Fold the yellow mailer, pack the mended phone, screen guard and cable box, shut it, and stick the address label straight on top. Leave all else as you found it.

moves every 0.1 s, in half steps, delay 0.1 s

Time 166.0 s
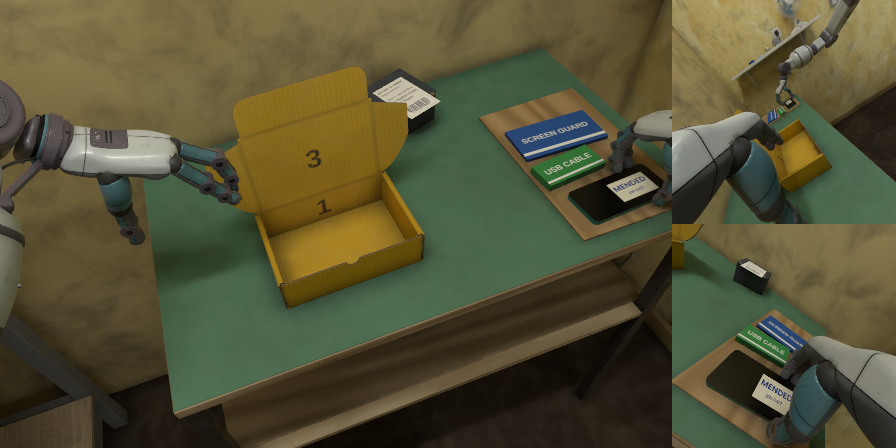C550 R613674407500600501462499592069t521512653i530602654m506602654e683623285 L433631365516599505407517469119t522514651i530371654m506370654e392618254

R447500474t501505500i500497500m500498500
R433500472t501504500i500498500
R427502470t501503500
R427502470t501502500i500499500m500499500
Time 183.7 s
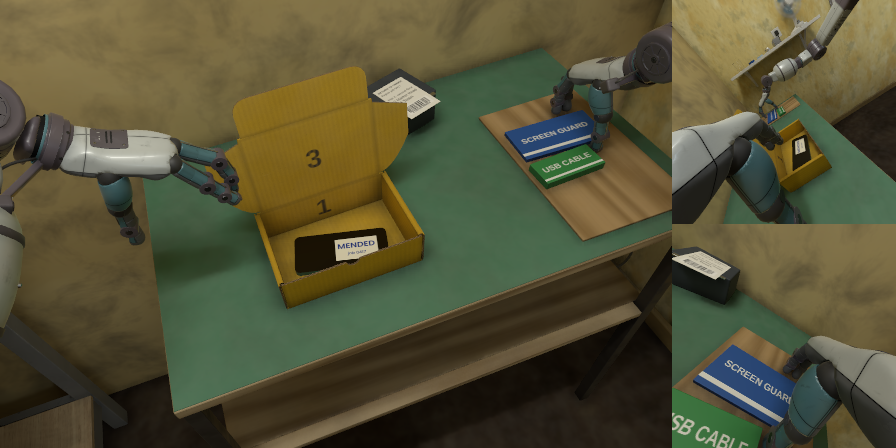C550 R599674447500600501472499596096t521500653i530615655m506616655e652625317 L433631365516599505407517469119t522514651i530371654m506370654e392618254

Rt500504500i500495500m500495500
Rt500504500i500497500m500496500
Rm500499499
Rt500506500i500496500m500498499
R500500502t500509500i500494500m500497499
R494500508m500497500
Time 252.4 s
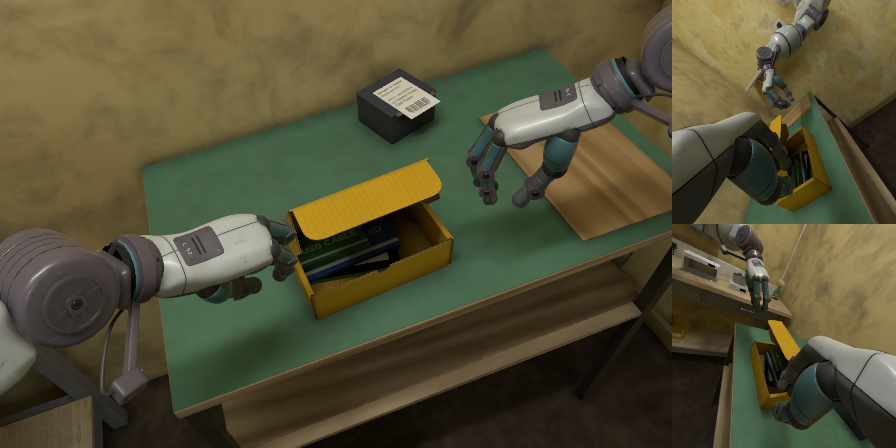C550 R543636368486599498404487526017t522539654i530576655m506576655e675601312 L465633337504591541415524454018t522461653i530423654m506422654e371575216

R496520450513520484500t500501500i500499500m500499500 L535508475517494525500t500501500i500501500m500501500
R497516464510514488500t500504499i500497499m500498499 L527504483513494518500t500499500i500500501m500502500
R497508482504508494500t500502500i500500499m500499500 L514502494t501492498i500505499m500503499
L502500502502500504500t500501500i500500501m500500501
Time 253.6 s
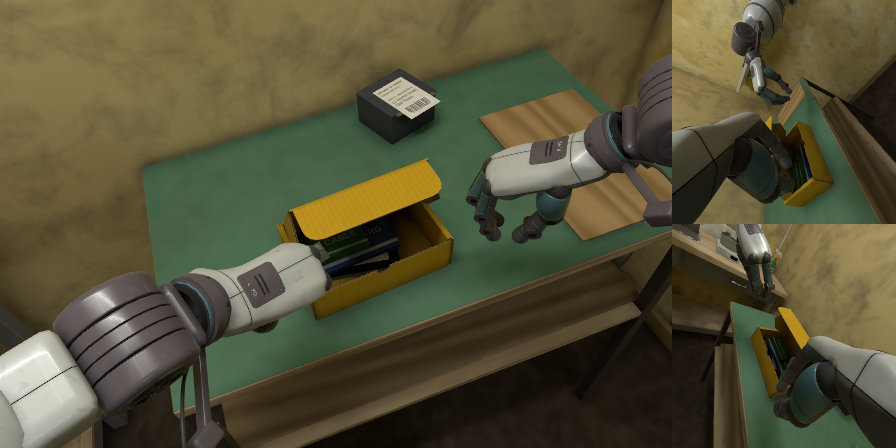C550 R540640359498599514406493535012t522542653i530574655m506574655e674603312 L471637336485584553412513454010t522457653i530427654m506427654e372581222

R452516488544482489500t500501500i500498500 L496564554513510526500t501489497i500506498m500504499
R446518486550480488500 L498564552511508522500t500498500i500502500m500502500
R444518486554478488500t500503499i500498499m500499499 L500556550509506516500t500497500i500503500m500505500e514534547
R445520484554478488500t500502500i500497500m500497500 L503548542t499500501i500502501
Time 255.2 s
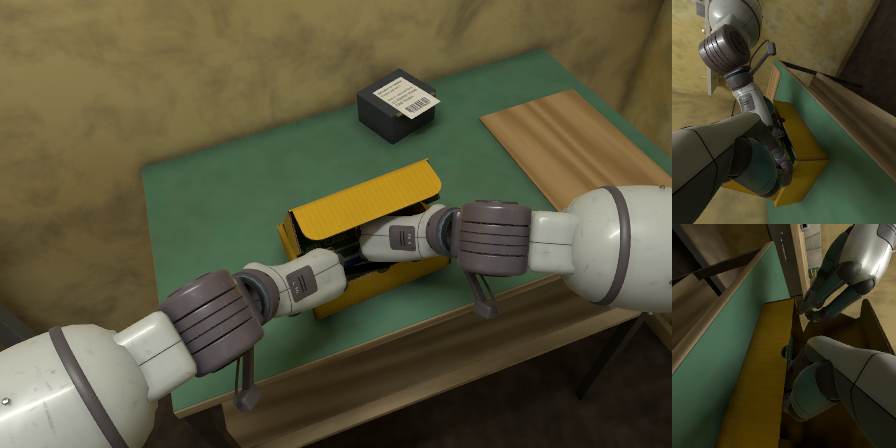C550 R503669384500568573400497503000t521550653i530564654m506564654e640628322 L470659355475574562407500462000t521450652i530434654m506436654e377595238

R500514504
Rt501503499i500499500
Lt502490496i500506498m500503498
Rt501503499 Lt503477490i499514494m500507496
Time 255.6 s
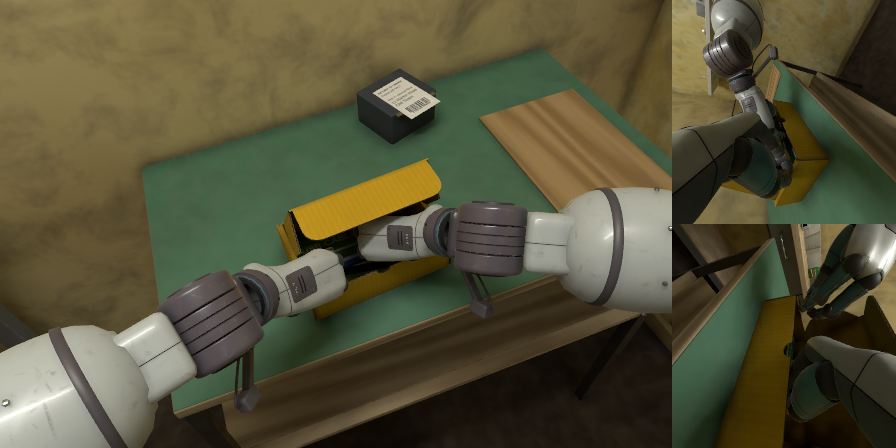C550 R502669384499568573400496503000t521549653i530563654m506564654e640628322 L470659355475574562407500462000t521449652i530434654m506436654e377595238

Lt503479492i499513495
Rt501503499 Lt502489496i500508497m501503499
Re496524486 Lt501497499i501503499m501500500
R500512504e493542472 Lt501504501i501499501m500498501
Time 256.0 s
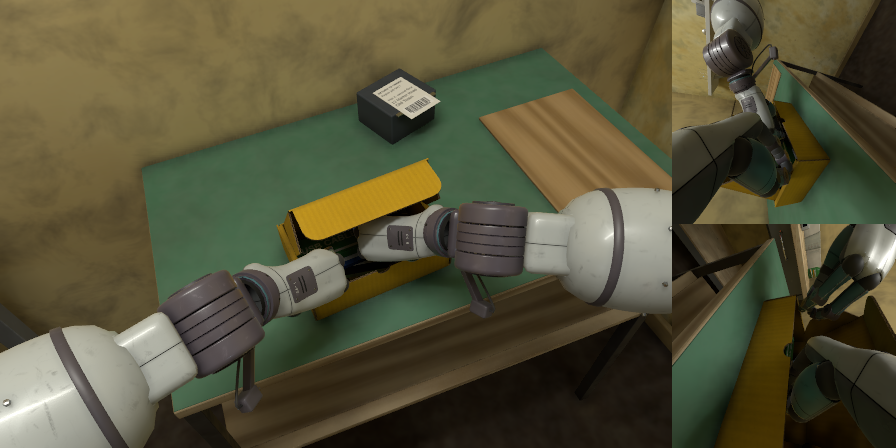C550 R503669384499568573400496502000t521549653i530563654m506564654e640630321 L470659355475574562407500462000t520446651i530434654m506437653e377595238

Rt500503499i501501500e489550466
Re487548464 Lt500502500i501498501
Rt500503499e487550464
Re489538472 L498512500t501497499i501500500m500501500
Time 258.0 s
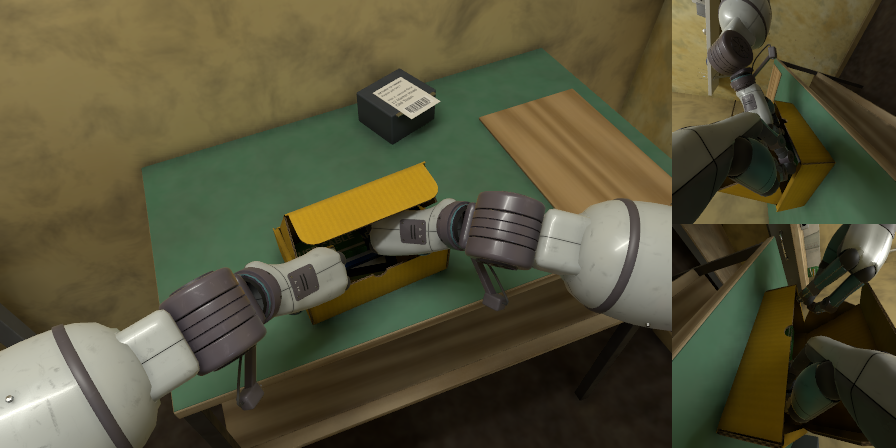C550 R508670387499569573400496503000t520551652i530565654m506564654e641640312 L470660355475574562408500462000t520438647i534439652m505438653e377595238

R506492502 Lt499509503i498495502m500499501
R504488494 Lt499512503i499495502m500498501
R509482482 Li500495502
R513472468t501501500 Lt499512503
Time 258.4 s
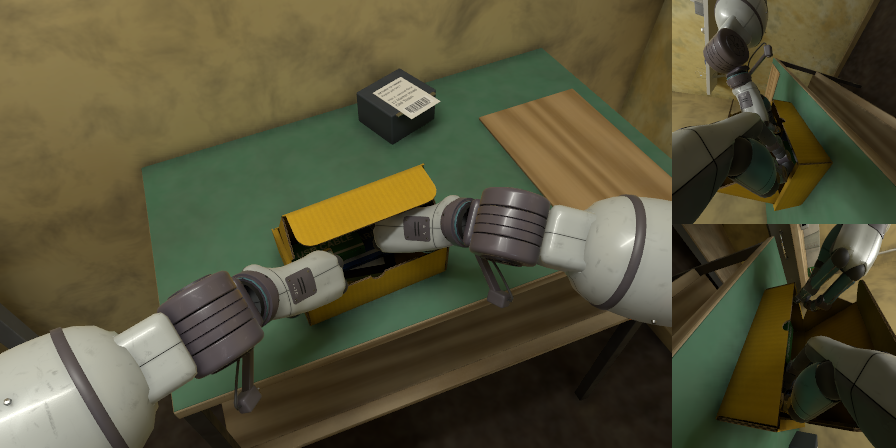C550 R509667386499568573400496503000t520550652i531565655m506564654e643638312 L470660355474574562408500462000t520443648i533433655m505437654e377595238

R518462451 Lt498509502m499498501
R524450439i500498499 Lt499502500i500502499
R534440427 Lt502486495i499511495m500504498
R545436421t501501500i499499500m500501501 Lt501508502i499502500m501499501
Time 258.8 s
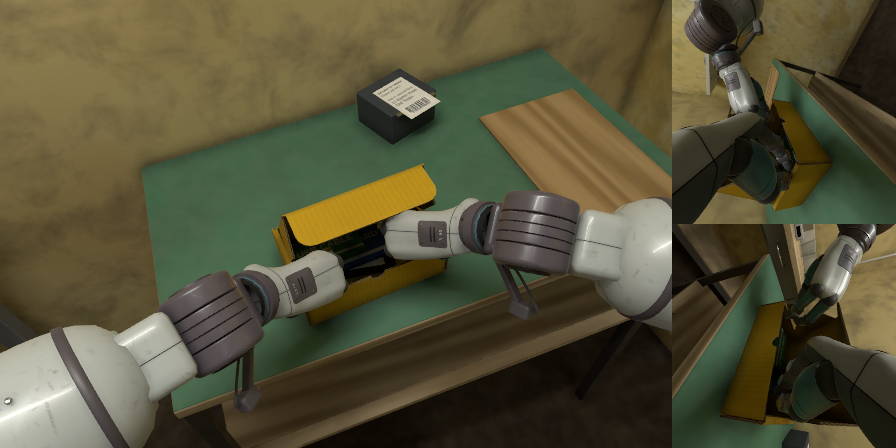C550 R514657374499568573400496502000t520550652i531565654m506564654e649636309 L470660355475574562407500462000t519448649i532434654m504436654e377595238

R557440420t501489501i500511502m500512502 Lt501508503m501499501
R564446430490502502500t500472502i501526502m500523502 L500496498t500512503i500491501m500491500
R565456458472506507500t500465501i500536500m500536501 L498480496t500508501i499489500m500488500
R563466486456508511500i499527499m500527499 L492464488t501509501i499487500m500486500
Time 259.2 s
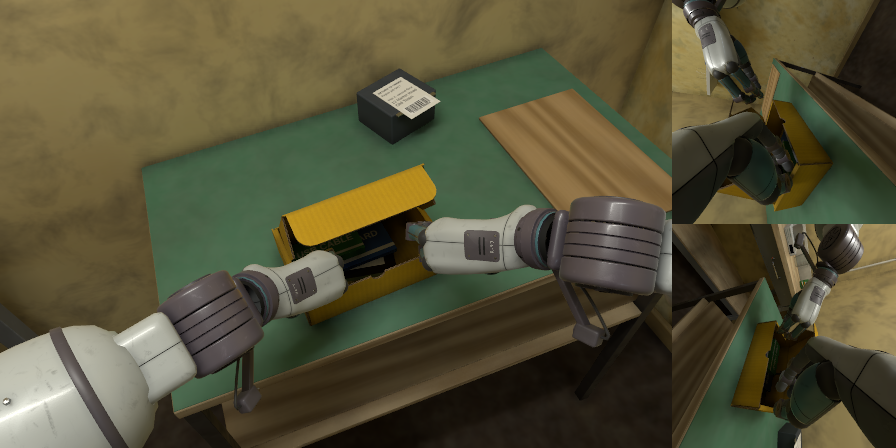C550 R527645359498574567400494504039t521527654i531588656m506586656e662629305 L470658355474574562407500462009t520458652i532429655m505429654e377594238

R556474504450510512500e554436502 L481456469t501510501i499488500m501488500
R550480508451510514500t501495499 L471456455t501511501i499489500m501489500
R542482507456508513500 L472460453t501511500i499489500m500489500
R538486507462506511500 L477468461t500511500i500489500m500488500
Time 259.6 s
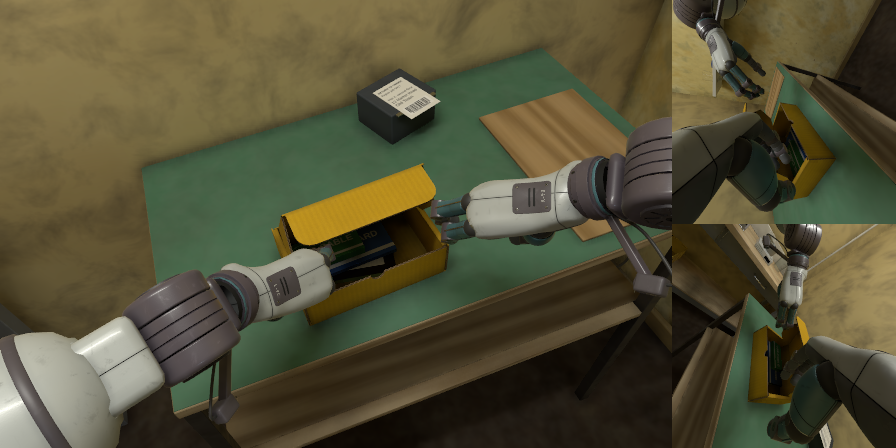C550 R537641359494592540402487514068t521514653i530602655m506602654e672618304 L465649347474574562407500462036t521470653i530414655m506414655e373586228

R530488509470506509500 L489482480t501511500i500489499m500487499
R524492509476506507500 L496496496t500511500i500489499m500489499
Lt501510501i499491500m500491500
Lt500506500
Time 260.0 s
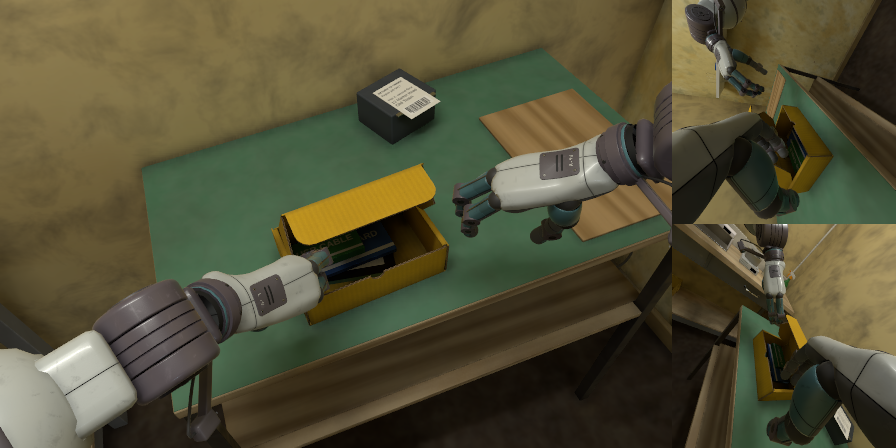C550 R542640360490597524403485519068t522514653i530602655m506602654e676614303 L464646344474574562407500462063t521483653i530401654m506400654e373584225

Li500497500
hold
hold
hold
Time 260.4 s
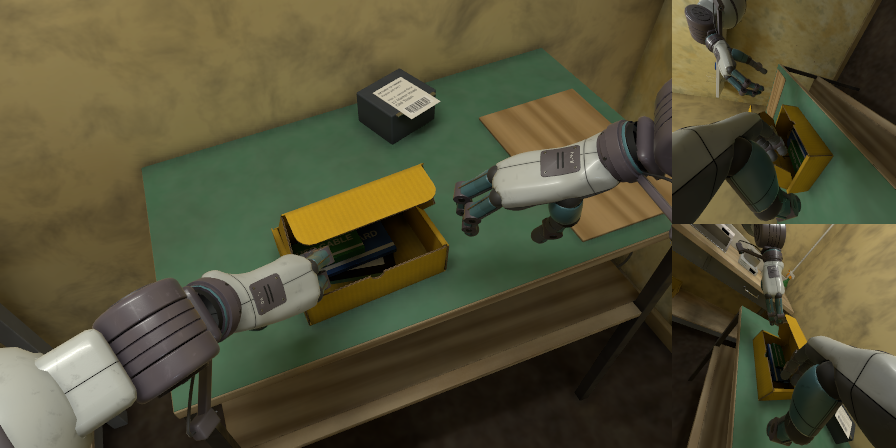C550 R542640360490597524403485519068t522514653i530602655m506602654e676614303 L463646344474574562407500462068t521486653i530398655m506397654e373584225

hold
R500504500
hold
hold
hold
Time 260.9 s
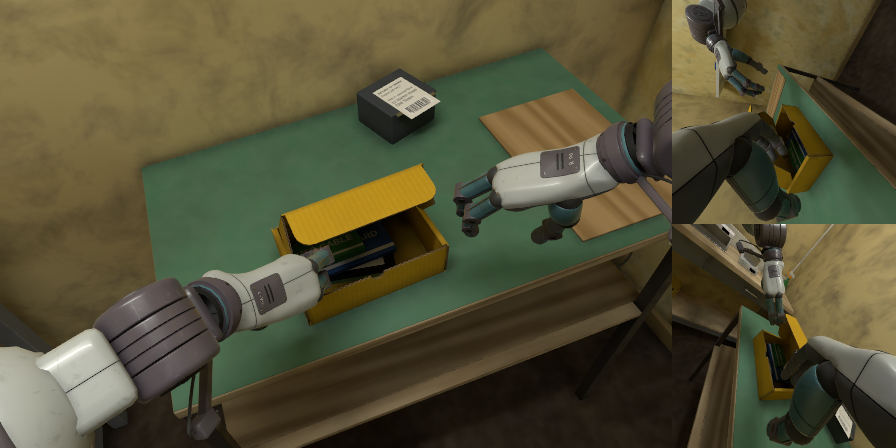C550 R542640360490597524403485519068t522514653i530602655m506602654e676614303 L464646344474574562407500462068t521486653i530398655m506397654e373584225

R494504500508494500500t500499500i500502499m500502500 L508522506
R486510500518486503500t500495500i500506500m500505500 L514542514500502500500
R480518501528480503500t500492500i500509500m500508500 L509558528
R476520501536478505500t500489500i500510500m500510500 L497558538
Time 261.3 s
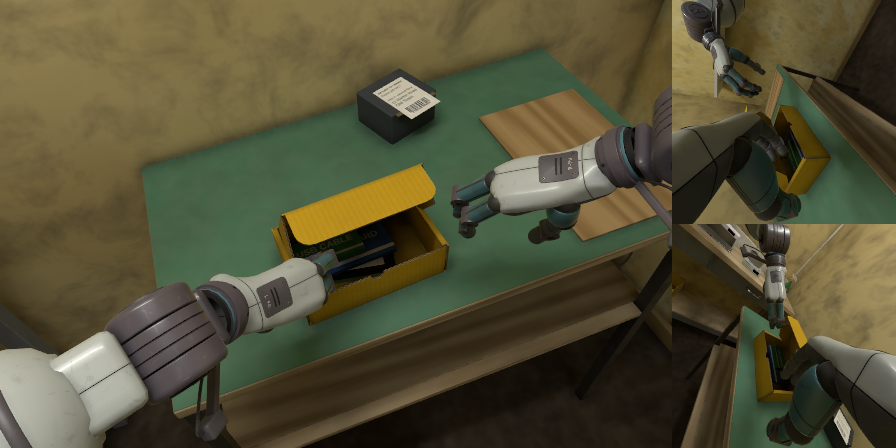C550 R540641360487594531402483512074t522511653i530605655m506605654e676616302 L465652346475574562407500463068t521486653i530398655m506397654e374588229

R474524499540474505500t500489500i500511500m500511500 L491554540
R472524501542472505500t500488500i500511500m500512500 L489546534
R468530507542472505500t500489500i500511500m500512500 L491536528
R463538517540474505500t500489499i500509500m500511500 L491526520
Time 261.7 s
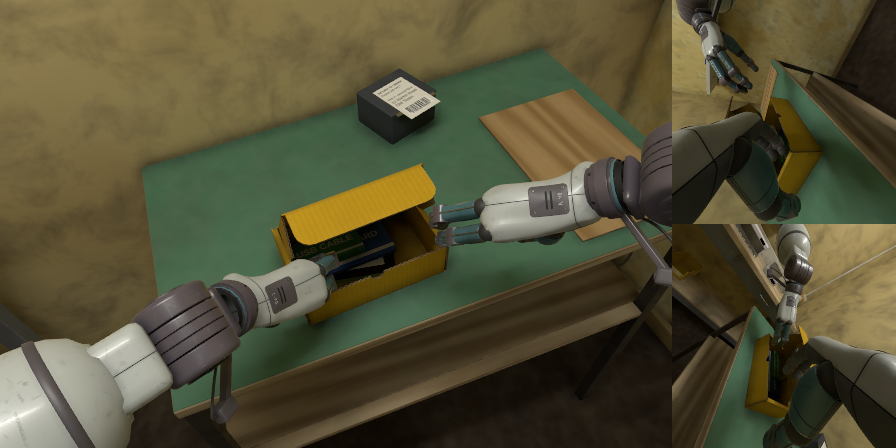C550 R533645361477581554403480487102t521497653i530620655m506619655e676619299 L464663354475575562407500463068t521486653i530398655m506397654e376594234

R461546533534478503500t500491499i500506499m500509500 L490514510
R458552547524484503500i500505499 L488506502
R456556557512492502500 L492500498
R460558561
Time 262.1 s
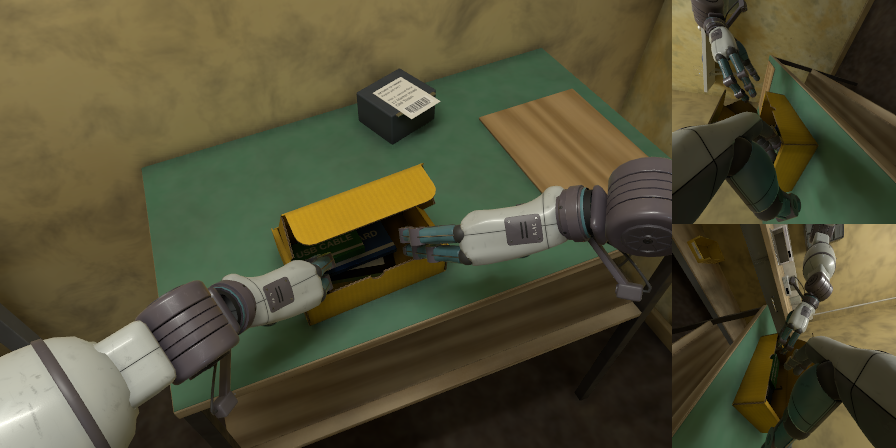C550 R524655369466568565406483470119t521486652i530629654m506630655e670624302 L461665356475574562407500463068t521486653i530398655m506397654e376594234

R466556559
R472550553500500500500
R479544543
R485536536
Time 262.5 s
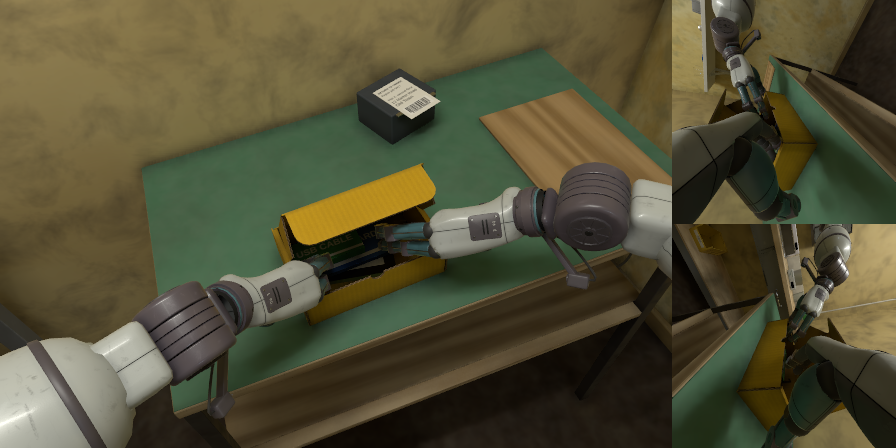C550 R517666381466567566406483469119t521486652i530630654m506630655e661628308 L461665356475574562407500463068t521486653i530398655m506397654e376594234

R489532524
R493526518
R496518510
R498510504
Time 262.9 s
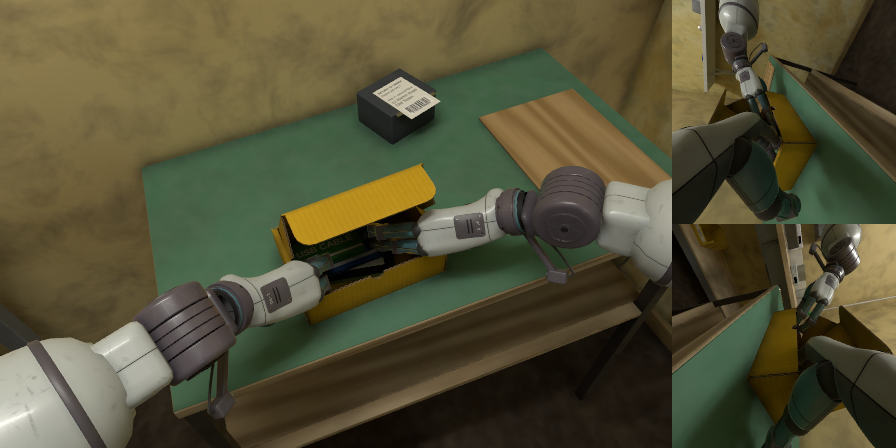C550 R515672386466567566406483469119t521486652i530630654m506630655e657629309 L461665356475574562407500463068t521486653i530398655m506397654e376594234

R500504500
hold
hold
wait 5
R500502498500502496500
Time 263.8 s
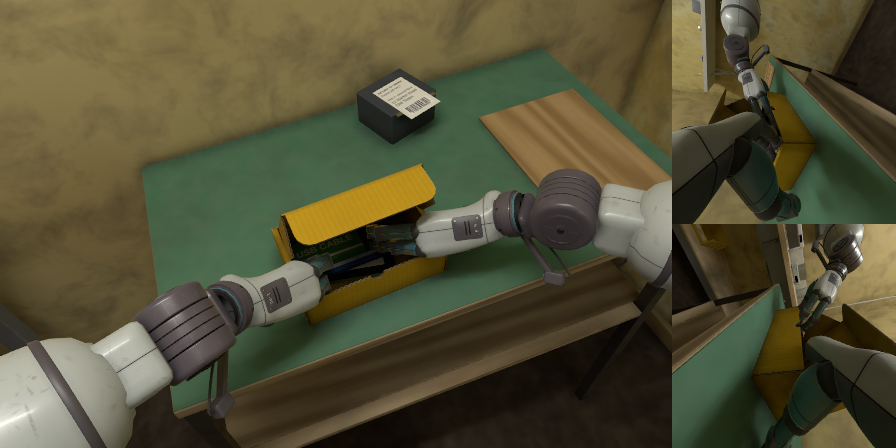C550 R515673386466567566406483469119t521486652i530630654m506630655e657629309 L461665356475574562407500463068t521486653i530398655m506397654e376594234

R500502498502502492500
R498502498
L498500500
hold
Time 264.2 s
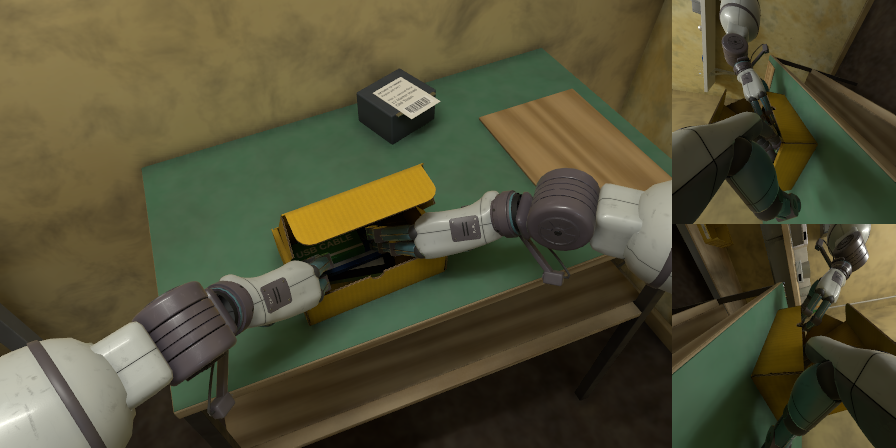C550 R515673386469568567406486470119t521486652i529630653m506630655e657630309 L461665356475574562407500463068t521486653i530398655m506397654e376594233

hold
R502502500
R504504502i502500500 L500500500
R508504504
R512504506i502499501
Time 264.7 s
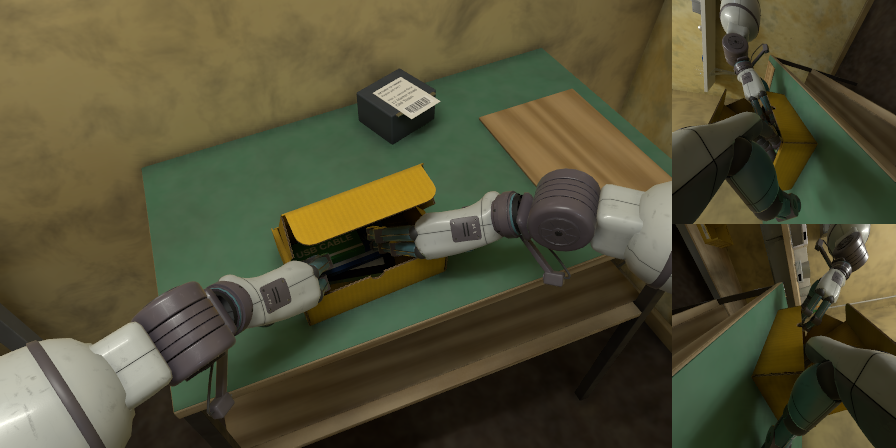C550 R516673386468568567406486470119t521486652i529631653m506630655e657630309 L461665355475574562407500463068t521486653i530398655m506397654e376594233

R516502507
R518502507i501496502
R518502507i502496502
R516504509
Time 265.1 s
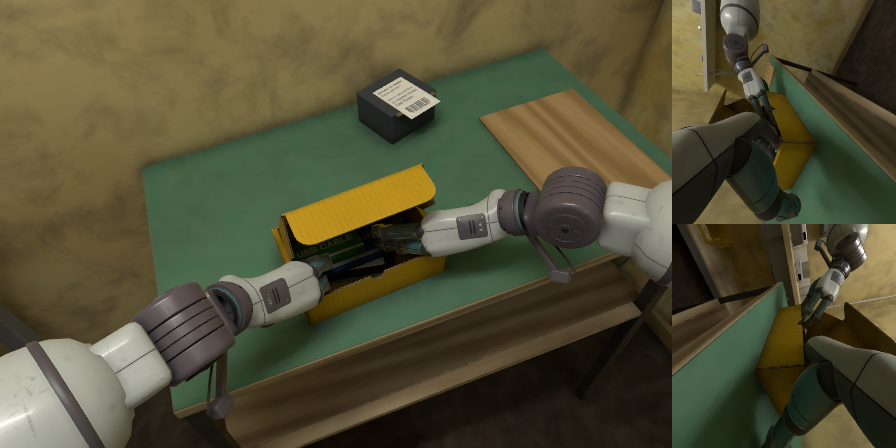C550 R519673387468568567406485470119t521486652i530632653m506630655e659628309 L461665355475574562407500463068t521486653i530398655m506397654e376594233

R514502508i502496502
R514502506
R510504506i502496501
hold
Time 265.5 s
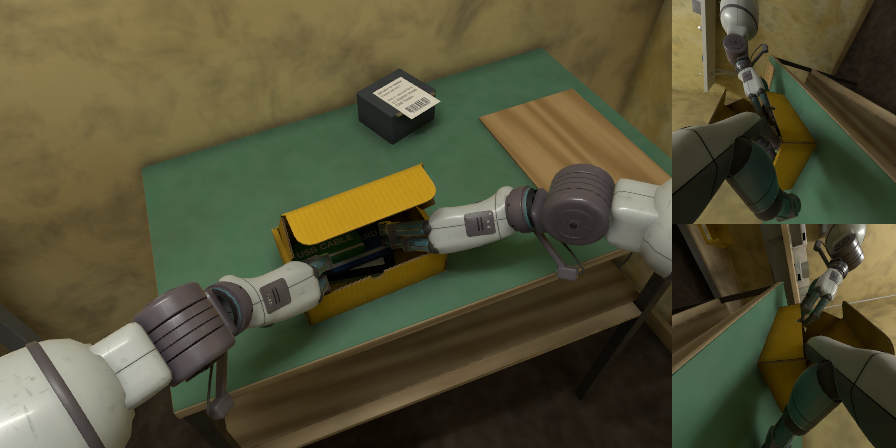C550 R521673388468568566406485470119t521486652i530631653m506630655e661626309 L461665355475574562407500463068t521486653i530398655m506397654e376594233

Ri501495502
hold
hold
hold
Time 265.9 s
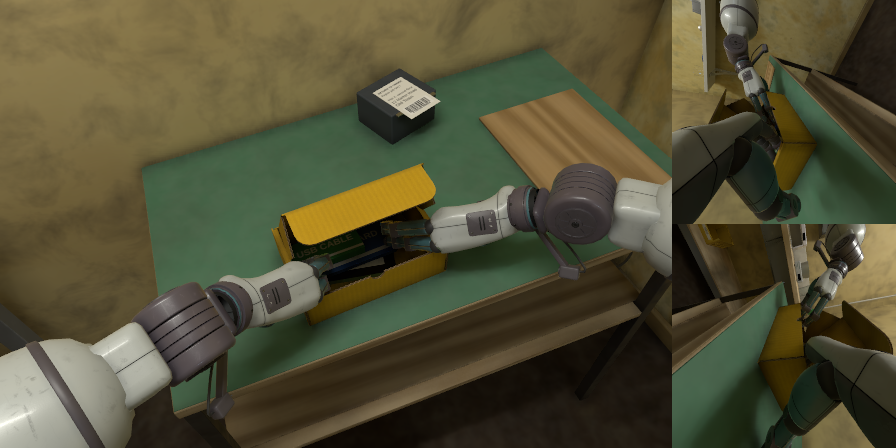C550 R521673388468568566406485470119t521486652i530630653m506630655e661626309 L461665355475574562407500463068t521486653i530398655m506397654e376594233

R496490492502506494500
R493480480502514490500
R489478470496524490500
R489482466490532494500i500501500
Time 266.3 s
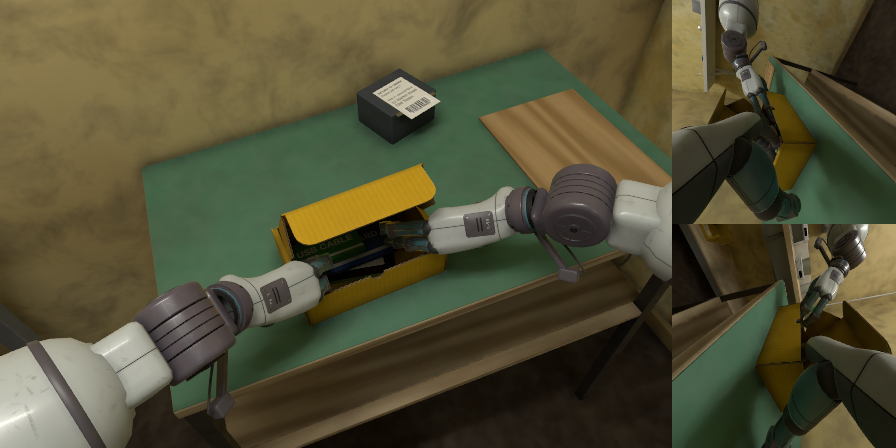C550 R521671386475569568404489476119t521486652i531626655m506630655e659632305 L461665356475574562407500463068t521486653i530398655m506397654e376594233

R487488464482540499500i499503499
R487494464476546503500
R487498466470548507500i499503499
R487500470468546509500
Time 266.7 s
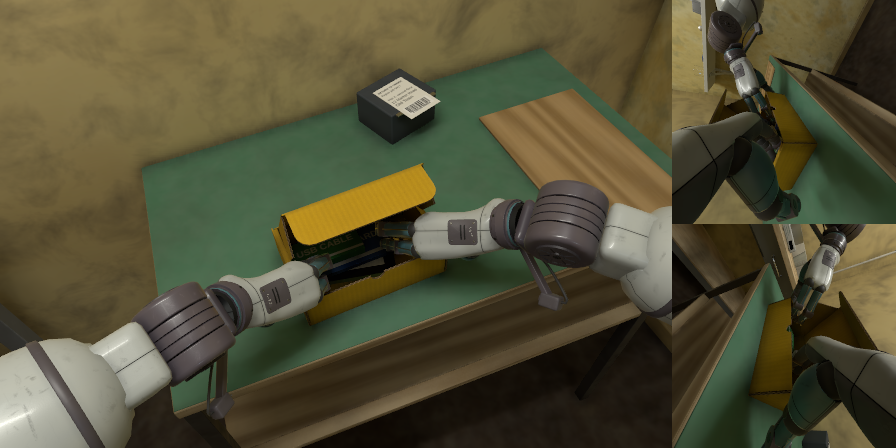C550 R519669378494578562401487506119t521486652i530629654m506630655e649647298 L461665355475574562407500463068t521486653i530398655m506397654e376594233

R485500473466544511500
R485500473464544513500
R483500477465544515500
R481502479469544517500
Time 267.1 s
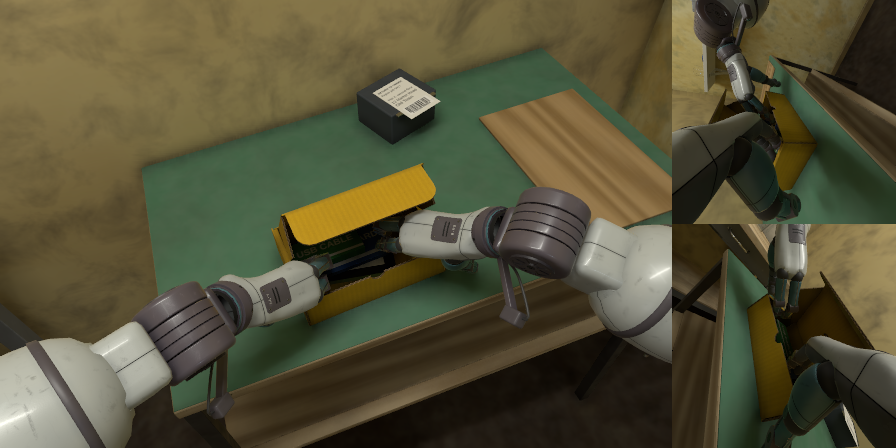C550 R517670372503592540410484541119t521486652i530629654m506630655e636657293 L461665356475574562407500463068t521486653i530398655m506397654e376594233

R479502481473544517500
R479502483475542517500
R478502487479538515500
R480504491482534513500
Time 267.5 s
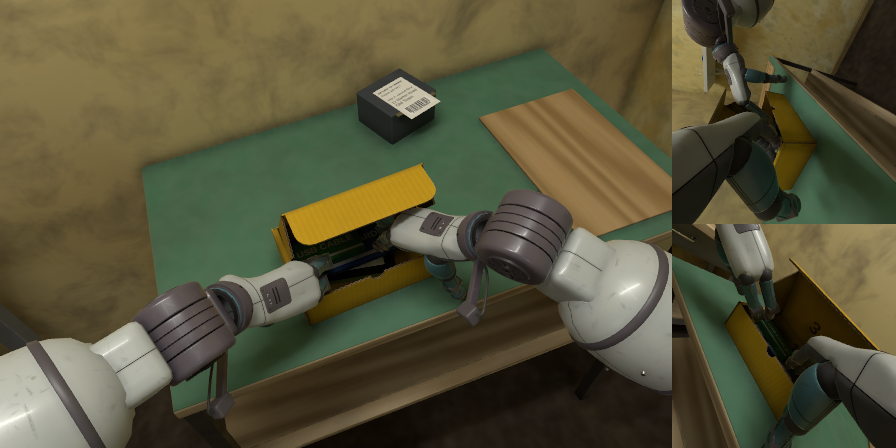C550 R513671367499598521430485569119t521486652i530629654m506630655e623666287 L461665355475574562407500463068t521486653i530398655m506397654e376594233

R482504495486528510500
R484504497488524508500
R488504500492518504500
R490504500494514502500
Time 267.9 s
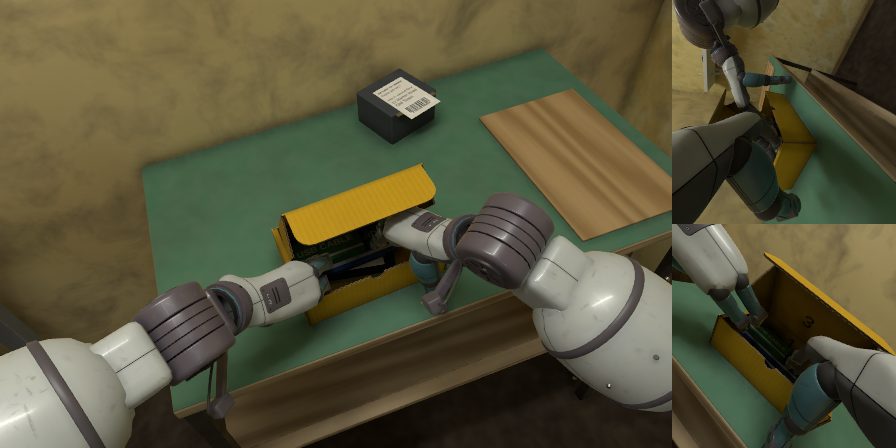C550 R510672366495599511446488584119t521486652i530629654m506630655e614670284 L461665356475574562407500463068t521486653i530398655m506397654e376594233

R494506502
R498512500
R500510500500500500500
hold
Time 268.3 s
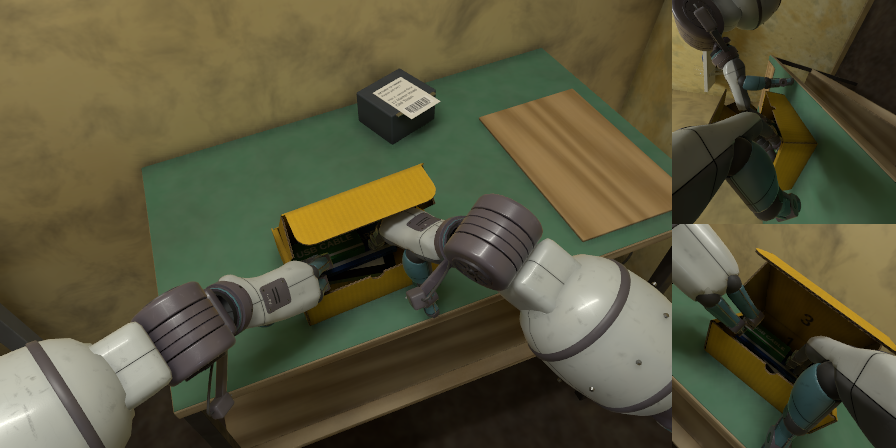C550 R508673366495599510450489586119t521486652i530629654m506630654e613670283 L461665355475574562407500463068t521486653i530398655m506397654e376594233

hold
hold
R502506502
R506506502
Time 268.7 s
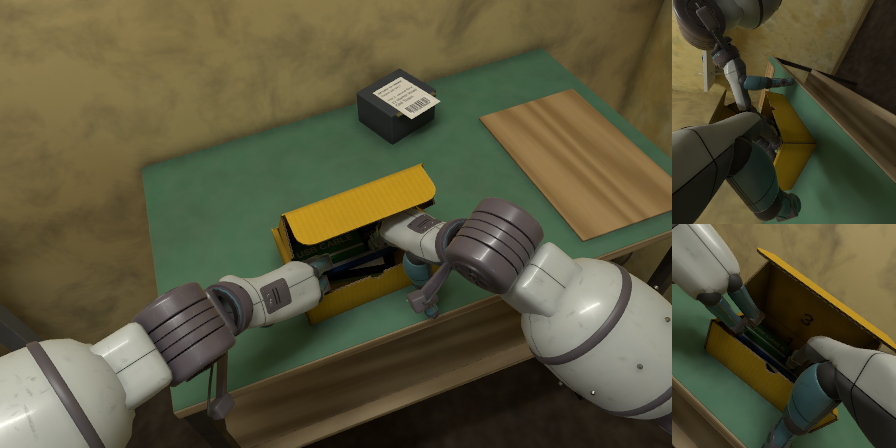C550 R508673366494599510450488586119t521486652i530629654m506630654e613670283 L461665355475574562407500463068t521486653i530398655m506397654e376594233

R510506504
R514506506
R516506509
R518506507
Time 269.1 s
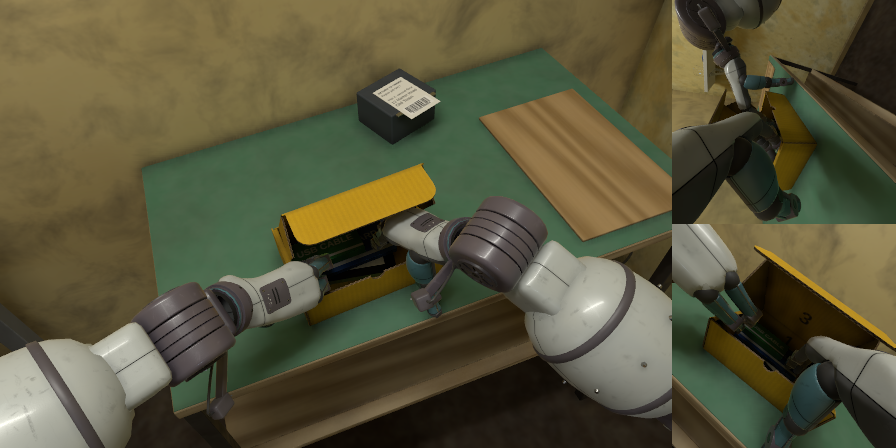C550 R510673367494599510450488586119t521486652i530629654m506632654e615670283 L461665355475574562407500463068t521486653i530398655m506397654e376594233

R518506507m499498501
R518506507
R516506507m499497501
R512504504
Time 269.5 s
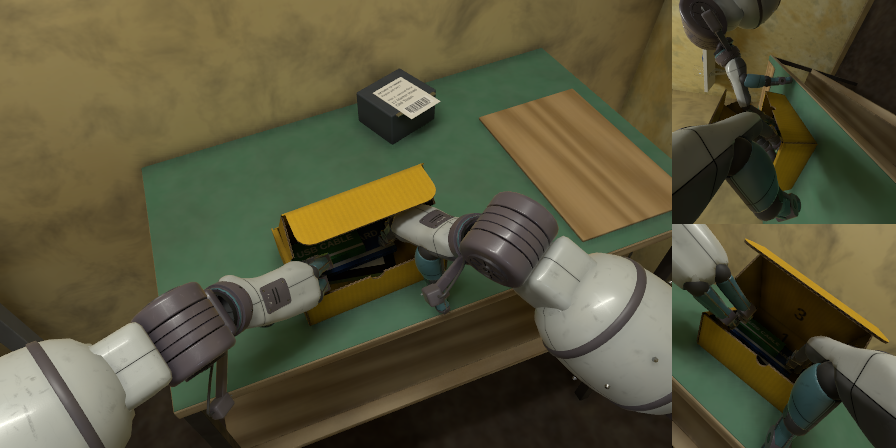C550 R514673368494599510450489586119t521486652i530630654m506631655e617670282 L461665355475574562407500463068t521486653i530398655m506397654e376594233

hold
R504502502m500501499
hold
hold
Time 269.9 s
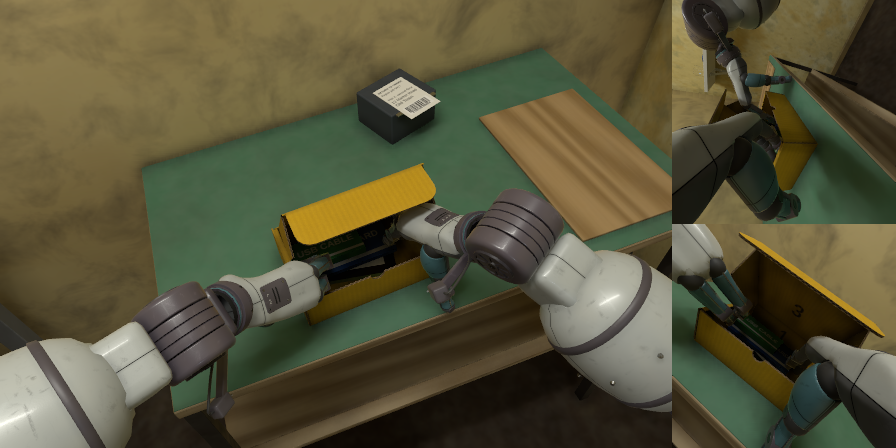C550 R515673368495599509450489586119t521486652i530630653m506630655e618669283 L461665355475574562407500463068t521486653i530398655m506397654e376594233

R496492498504500492500
R492484496511500482500
R480484489517500475500e479490529
R472490485519500473500
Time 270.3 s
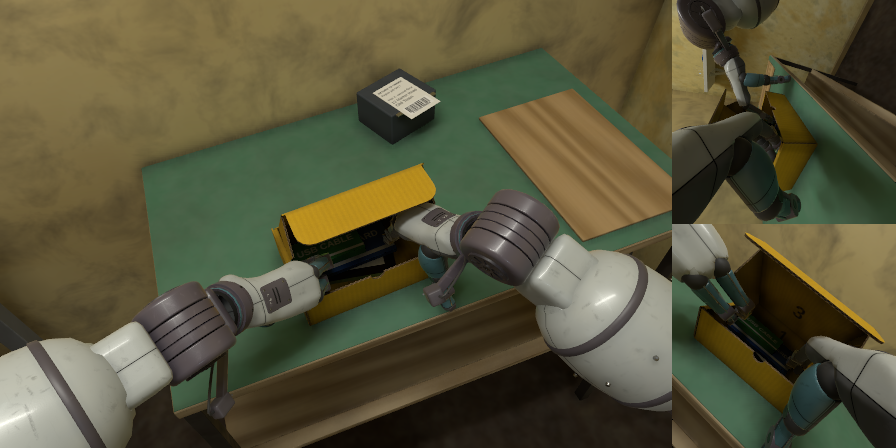C550 R514671368502599514449489585119t521486652i530630654m506631654e615668286 L461665356475574562407500463068t521486653i530398655m506397654e376594233

R472500485513500480500
R478508489
R488514496
R496514498
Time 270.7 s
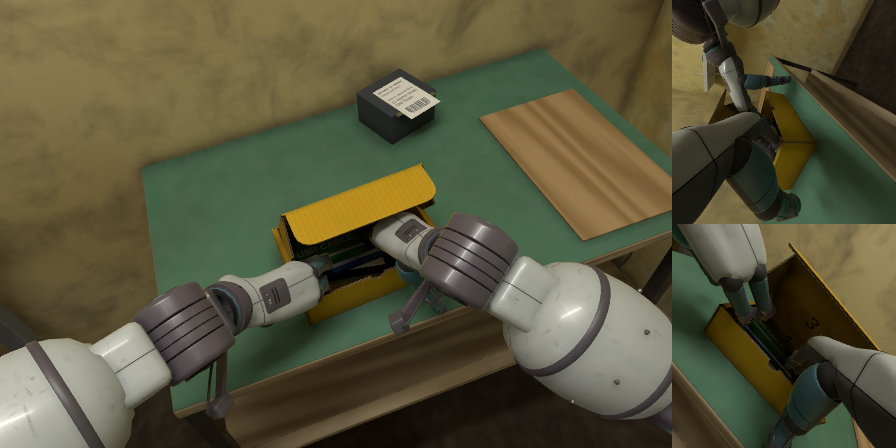C550 R510672366514597522448488585119t521486652i530630654m506631654e611668287 L461665355475574562407500463068t521486653i530398655m506397654e376594233

R500512500
R500512500
hold
hold
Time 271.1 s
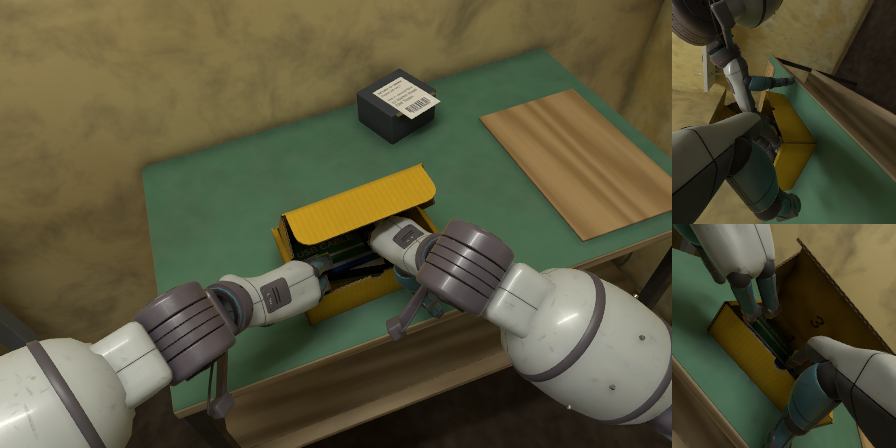C550 R509673366513597522448487584119t521486652i529630653m506631654e611669286 L461665355475574562407500463068t521486653i530398655m506397654e376594233

Ri501499500
hold
Ri502499500
R504506502
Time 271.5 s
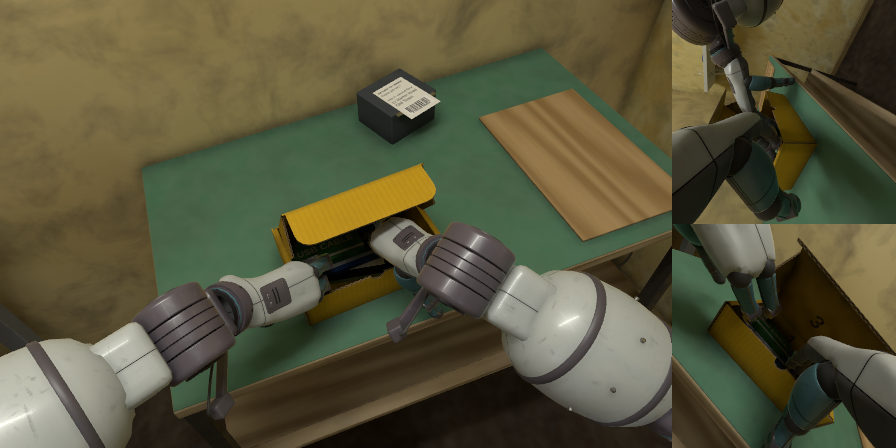C550 R509673366512597523448487584119t521486652i529628654m506631654e612669286 L461665355475574562407500463068t521486653i530398655m506397654e376594233

R508508502
R512508504
R514506504i501502499
R518506507
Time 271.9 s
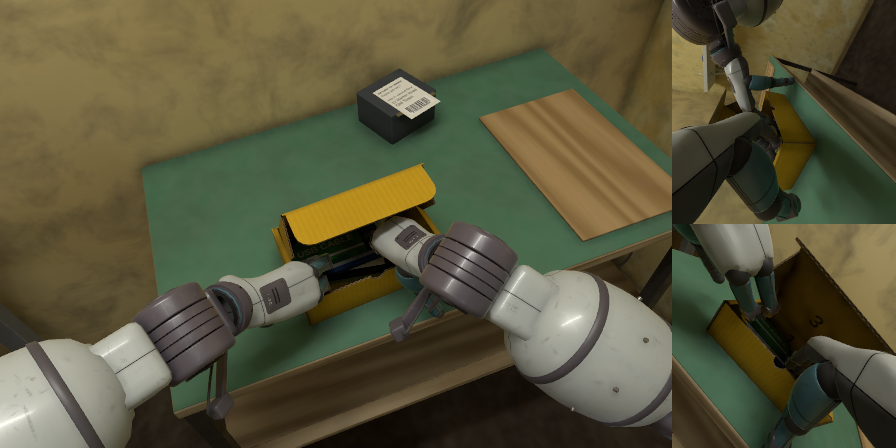C550 R510673366512597523448486584119t521486652i531629654m506631654e613669286 L461665355475574562407500463068t521486653i530398655m506397654e376594233

R518508509
R518508509
R516508507
R516508507i499502499
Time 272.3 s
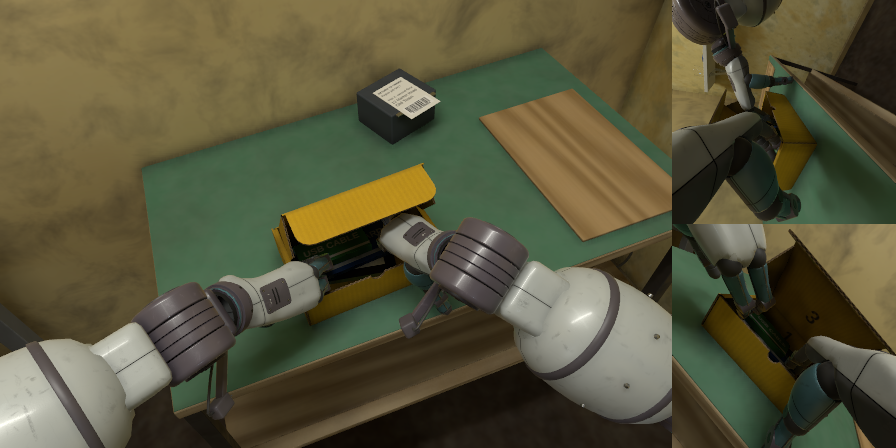C550 R513673367512597523448486584119t521486652i531629654m506631654e616668286 L461665355475574562407500463068t521486653i530398655m506397654e376594233

R514508506
hold
R506506502i499502499
hold
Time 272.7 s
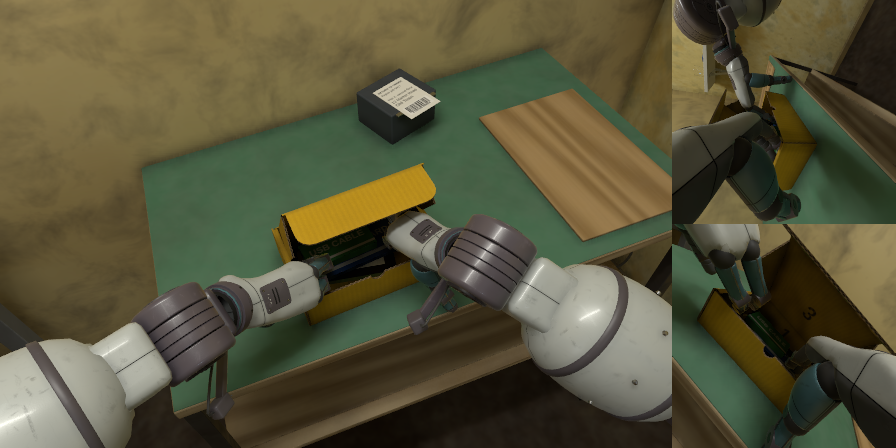C550 R515673368512597523447486584119t521486652i530629654m506631654e617668286 L461665355475574562407500463068t521486653i530398655m506397654e376594233

hold
R504502500498502498500 L504500502
R504496498500502500500i499503498 L508500504
R506490496504500502500 L510498504e502498510
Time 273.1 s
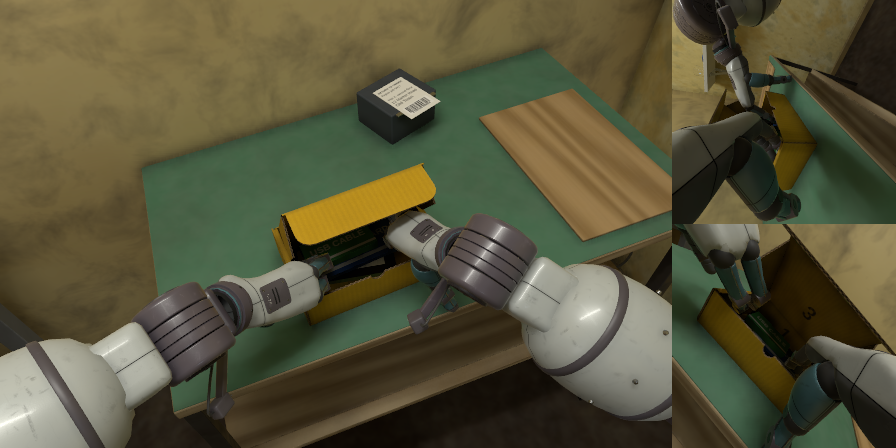C550 R515673368512597523448486584119t521486652i530628654m506631654e617668286 L462665356475574562407500463068t521486653i530398655m506397654e376594234

R508486492508498504500 L510496500
R508484488514496508500i501504499 L508486494
R511484482520494511500i501503499 L509480484
R513484480524494513500 L507470478
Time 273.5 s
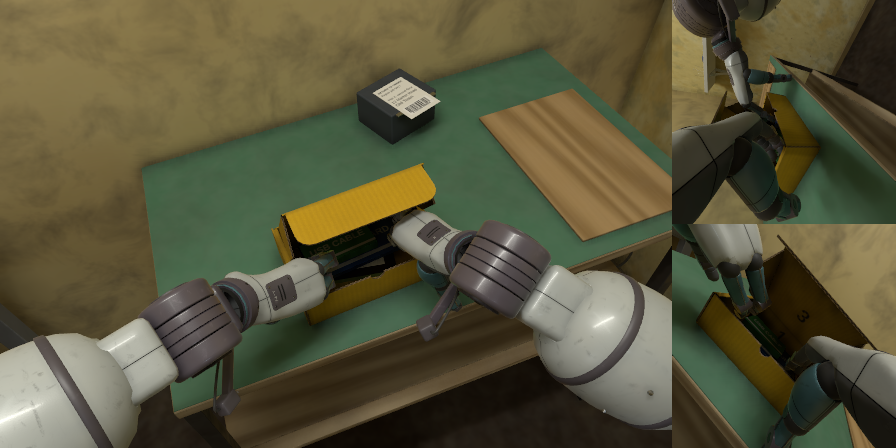C550 R517670367507595531447478582119t521486652i529628654m506631654e623669281 L463663355475574562407500463068t521486653i530398655m506397654e376593234

R513482478524494515500e555504458 L507468474
R513480476522494515500 L505468470
R515478474520494513500 L505466468
R519478465514496508500 L495466466
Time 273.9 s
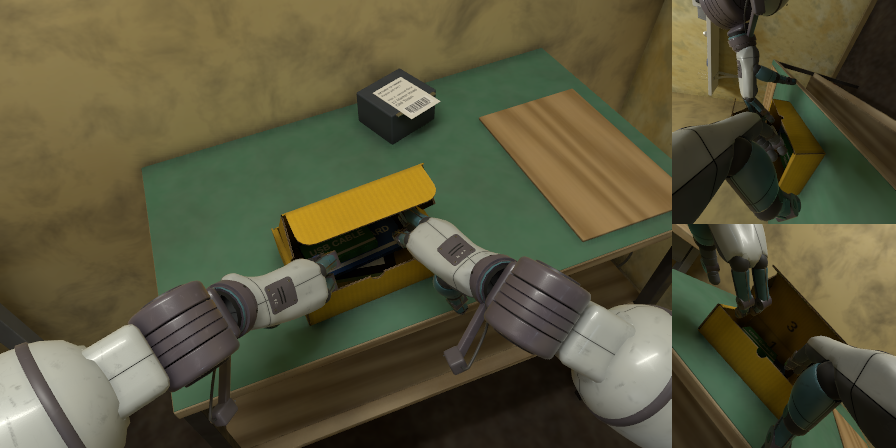C550 R519666362497589546446460574119t521486652i530627654m506631654e633669272 L465657350475574562407500463068t521486653i530398655m506397654e374589230

R528480455508498504500 L485468463
R536476447502500500500 L475468463
R544472445498502498500 L465468467
R548470454494502496500e542484487 L459474475
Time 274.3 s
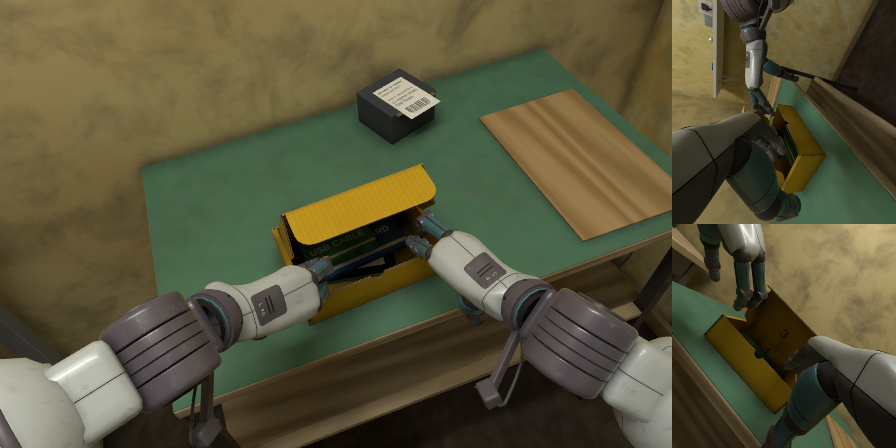C550 R525660353494586550447455571119t521486652i530627654m506631654e642669264 L461649342475574562407500463068t521486653i530398655m506397654e372582220

R547472464492502494500e538480501 L461478483
R531480481 L474486493
hold
L498502500
